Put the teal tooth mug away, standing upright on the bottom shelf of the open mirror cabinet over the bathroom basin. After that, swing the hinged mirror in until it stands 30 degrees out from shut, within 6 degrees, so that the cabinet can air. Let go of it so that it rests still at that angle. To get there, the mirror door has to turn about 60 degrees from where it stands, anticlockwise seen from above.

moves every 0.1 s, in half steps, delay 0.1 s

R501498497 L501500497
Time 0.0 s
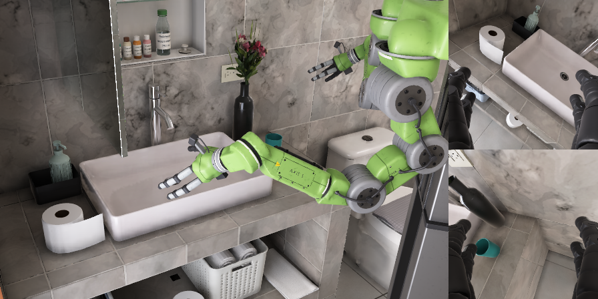C527 R606653733427561531556528578126t518426647i518574647m482574647r482426647e636641644 L476652520433552553545471584126t518574647i518426647m482426647r482574647e589648497

R491510486503498501500t500506500i500494500m500494500r500506500
R476526471506498500500t500512500i500489500m500489500r500511500
R458548452509496501500t500511500i500489500m500489500r500511500
R444560438513494501500t500509499i500491499m500491499r500509499
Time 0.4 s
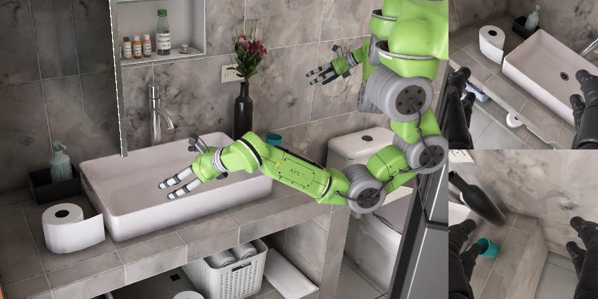C527 R603656730427561532555525579114t518435647i518565647m482565647r482435647e635643640 L476652520433552553545471585126t518574647i518426647m482426647r482574647e589648497

R439568429515492501500t500505500i500496500m500496500r500504500
R439570429515492501500t500498500i500499500m500499500r500501500
R439570431513492501500t500504501i500486501m500486501r500514501
R439572431513492501500t500498500i500498500m500498500r500502500
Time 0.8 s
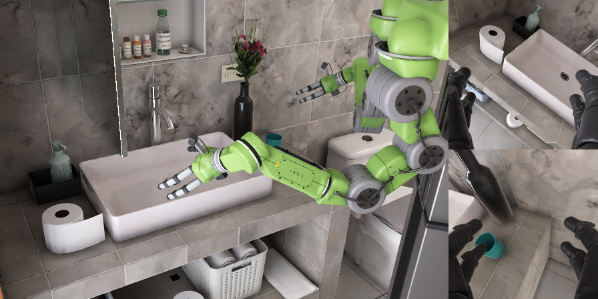C527 R590671716425557534551517584103t518440647i518559647m482559647r482441647e629655623 L476652520433552553545471585126t518574647i518426647m482426647r482574647e589648497

R439570431513492501500t500503500i500497500m500497500r500503500
R440570433513494501500t500500499i500506499m500506499r500494499
R440568433515494501500
R440568433515494501500
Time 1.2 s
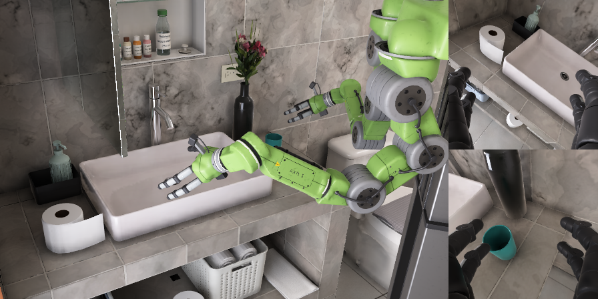C527 R576686702423554536547508588097t518442647i518556647m482556647r482444647e626662605 L476652520433552553545471585126t518574647i518426647m482426647r482574647e589648497

R447560441513494501500
R458550452509496501500
R475532469506498500500
R490514485
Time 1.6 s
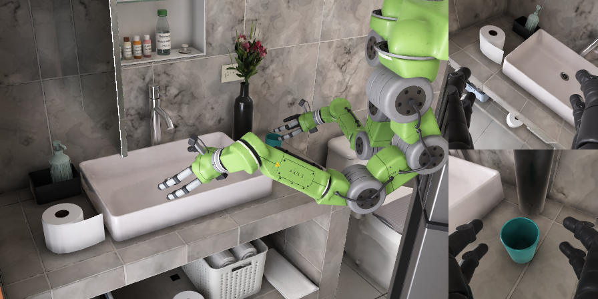C527 R566698690422551537544501590100t518442646i518558647m482558647r482442647e626664592 L476652520433552553545471584126t518574647i518426647m482426647r482574647e589648497

hold
hold
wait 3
R504496499
hold
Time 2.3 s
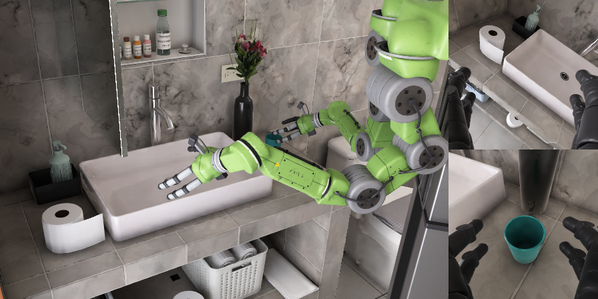C527 R565699689422550538543500590100t518442646i518558647m482558647r482442647e626664590 L476652520433552553545471584126t518574647i518426647m482426647r482574647e589648497

hold
R500500500t500502500i500499500m500499500r500501500
R495508504501500502500t500508500i500495500m500495500r500505500
R490520508
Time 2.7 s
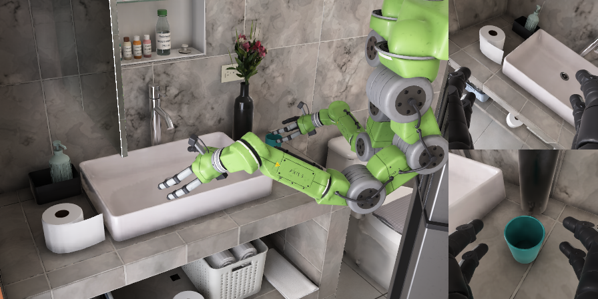C527 R565699689422550538543500590098t518443646i518557646m482557646r482443646e626664590 L476652520433552553545471584126t518574647i518426647m482426647r482574647e589648497

R486534509t500504500i500495500m500495500r500505500 L502498499
R485542510i500495500m500495500r500505500
R484546508i500495500m500495500r500505500
R486544508t500501500i500495500m500495500r500505500
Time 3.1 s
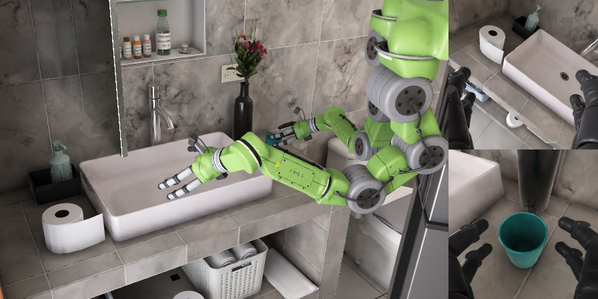C527 R562707692422550538543500590086t518449646i518551646m482551646r482449646e626665593 L476652520433552553545471584126t518574647i518426647m482426647r482574647e589648497

R488538507t500503500i500495500m500495500r500505500
R491530504t500504500i500495500m500495500r500505500
R496516500t500504500i500495500m500495500r500505500
R502504499500500500500t500503500i500495500m500495500r500505500
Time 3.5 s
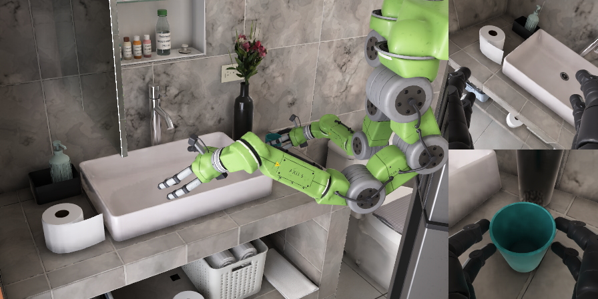C527 R559715693422550538543500590077t518452646i518545646m482545646r482455646e625666596 L476652520433552553545471584126t518574647i518426647m482426647r482574647e589648497

Rt500503500i500495500m500495500r500505500
Rt500503500i500495500m500495500r500505500
Rt500504500i500495500m500495500r500505500
Rt500505500i500499500m500495500r500505500
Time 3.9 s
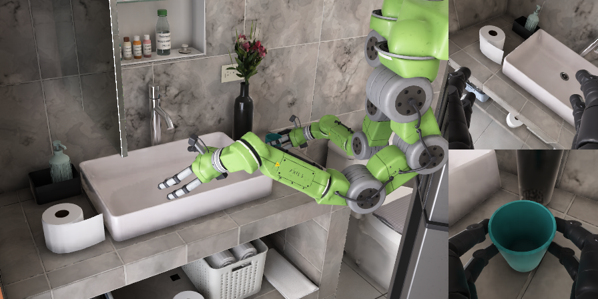C527 R559715693422550538543500590068t518456646i518541646m482540646r482460646e625666596 L476652520433552553545471584126t518574647i518426647m482426647r482574647e589648497

Rt500505500i500501500m500495500r500500501
Rt500501500i500498500m500498500r500502500
Rt500506500i500487499m500489499r500511499
Rt500513498i500478496m500480496r500521496
R501494497t500518497i500474494m500474494r500526494
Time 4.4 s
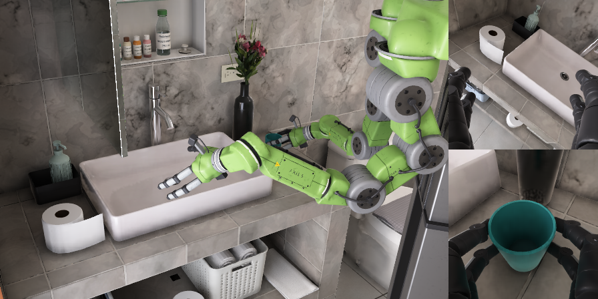C527 R559715693422550538543500590064t518459647i518539647m482538647r482461647e625666596 L476652520433552553545471584126t518574647i518426647m482426647r482574647e589648497

R499478496m500476494
R497454497
R495426493500502500500
R494408490500504500500
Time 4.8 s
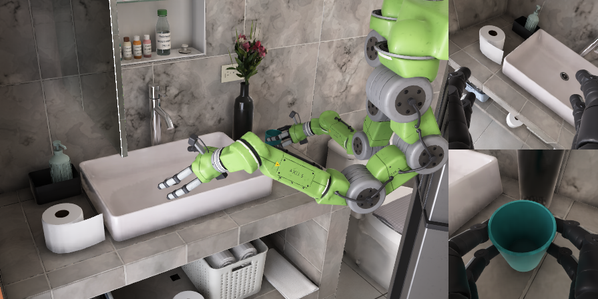C527 R558709692422550538544500590062t518460646i518538646m482537646r482462646e625666595 L476652520433552553545471584126t518574647i518426647m482426647r482574647e589648497

R491398488
R488398490501502502500
R482398487501504502500
R476400481498504501500
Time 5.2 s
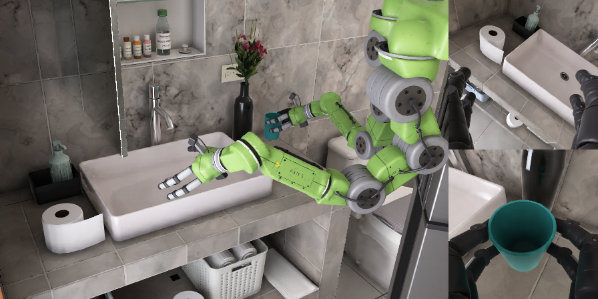C527 R556688690423550540546500589062t518460646i518538646m482537646r482462646e626663592 L476652520433552553545471584126t518574647i518426647m482426647r482574647e589648497

R470402477498504501500e500492504
R462404474500504500500e499494509
R452408469500504500500
R446410465501504502500
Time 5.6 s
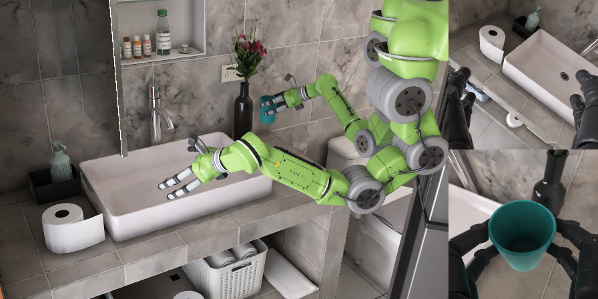C527 R548667685425550543549500587062t518460646i518538646m482537646r482462646e626661592 L476652520433552553545471584126t518574647i518426647m482426647r482574647e589648497

R440416461501506502500
R436420460500506500500
R431420464500506500500
R430420469499506503500
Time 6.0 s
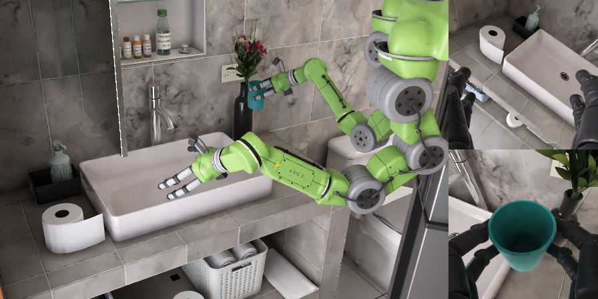C527 R535650678427550546553500585062t518460646i518538646m482537646r482462646e624658596 L476652520433552553545471584126t518574647i518426647m482426647r482574647e589648497

R429420476499506503500
R427420483500504500500
R425418488500504500500
R424420493501506502500
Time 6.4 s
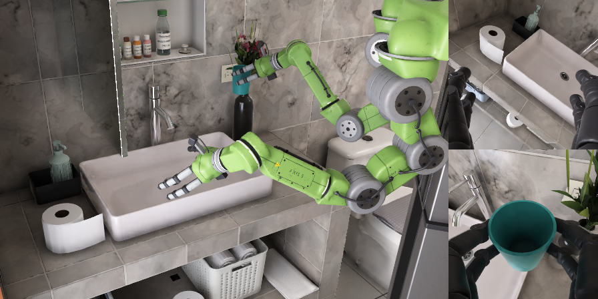C527 R519633673429550549557500582062t518460646i518538646m482537646r482462646e612652605 L476652520433552553545471584126t518574647i518426647m482426647r482574647e589648497

R424420497501506502500e414454537
R423420502500506500500e409450535
R424420503500506500500
R426424507501506502500
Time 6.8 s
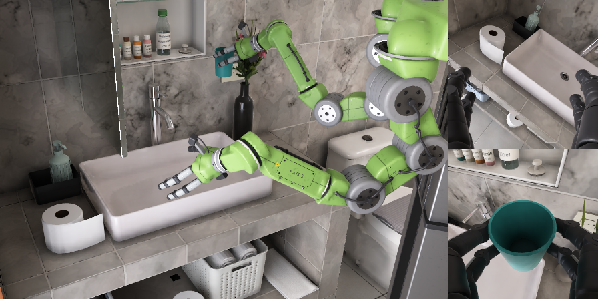C527 R502617673431550553561500579062t518460646i518538646m482537646r482462646e594642613 L476652520433552553545471585126t518574647i518426647m482426647r482574647e589648497

R436436507501504502500
R453450507501504502500
R475470503
hold
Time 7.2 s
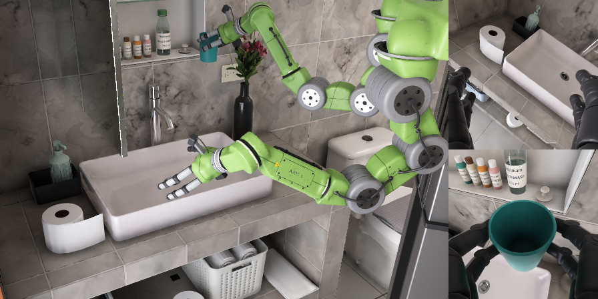C527 R489604675433550555564501577062t518460646i518538646m482537646r482462646e579630617 L476652520433552553545471584126t518574647i518426647m482426647r482574647e589648497

hold
hold
hold
hold
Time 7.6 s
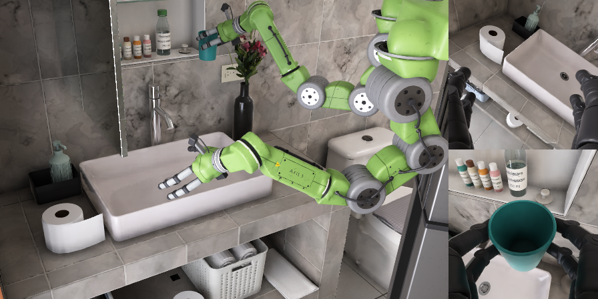C527 R489604675433549555564501577062t518460646i518538646m482537646r482462646e578629617 L476652520433552553545471584126t518574647i518426647m482426647r482574647e589648497

R502500499
R502500499
R504500499
hold
hold
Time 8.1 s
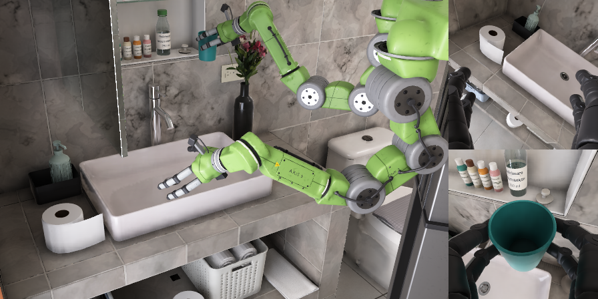C527 R489604675433549555564501577062t518460646i518538646m482537646r482462646e579630617 L476652520433552553545471584126t518574647i518426647m482426647r482574647e589648497

hold
R485500512499504498500
R467504526499508498500
R450506538500512500500
R443510546502514499500
